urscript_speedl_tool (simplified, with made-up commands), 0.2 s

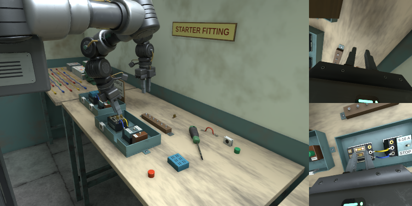R -155 366 832, 28 94 20, 59 0 -81, 22. L -38 343 1061, 4 100 -3, 66 0 75, 26. Camera 1272, 1 36 93, 100 -2 0

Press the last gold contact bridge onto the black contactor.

right: speedl(in_tool([0.097, 0.124, -0.025, 0.00, 0.00, 0.00]), a=5)
right: rq_move(204)
left: speedl(in_tool([-0.218, 0.026, 0.073, 0.01, -0.36, 0.04]), a=5)
left: rq_move(195)
